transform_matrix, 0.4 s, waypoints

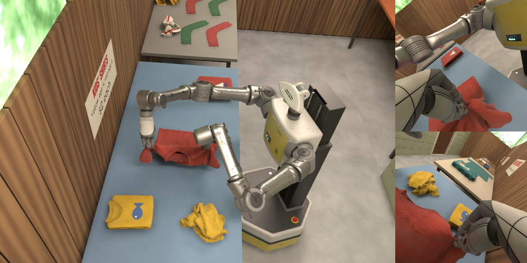R 787 -63 228, -1 0 -100, 25 97 0, 0, tips 18 49 134, 21 62 135, 9 60 136, -11 55 132. L 524 33 230, 0 1 -100, 42 91 0, 0, tips 19 -51 133, 19 -65 134, 6 -46 130, -11 -56 131. Base. Camera 946 1076 1590, -22 -63 -74, -96 29 4
right matrix: -0.967 0.254 -0.006 0.787 0.254 0.967 -0.003 -0.063 0.005 -0.004 -1.000 0.228; gripper: 0.000; thumb: 0.018 0.049 0.134; index: 0.021 0.062 0.135; middle: 0.009 0.060 0.136; ring: -0.011 0.055 0.132
left matrix: -0.908 0.418 -0.005 0.524 0.418 0.908 0.005 0.033 0.006 0.003 -1.000 0.230; gripper: 0.000; thumb: 0.019 -0.051 0.133; index: 0.019 -0.065 0.134; middle: 0.006 -0.046 0.130; ring: -0.011 -0.056 0.131
base: 0.000 0.000 0.000

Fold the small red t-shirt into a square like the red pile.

right matrix: -0.967 0.255 -0.005 0.787 0.255 0.967 -0.002 -0.062 0.004 -0.003 -1.000 0.250; thumb: 0.024 0.092 0.106; index: 0.021 0.039 0.124; middle: 0.006 0.043 0.127; ring: -0.011 0.056 0.132
left matrix: -0.908 0.418 -0.005 0.525 0.418 0.908 0.005 0.034 0.006 0.002 -1.000 0.252; thumb: 0.025 -0.091 0.107; index: 0.022 -0.041 0.124; middle: 0.006 -0.044 0.129; ring: -0.011 -0.057 0.131
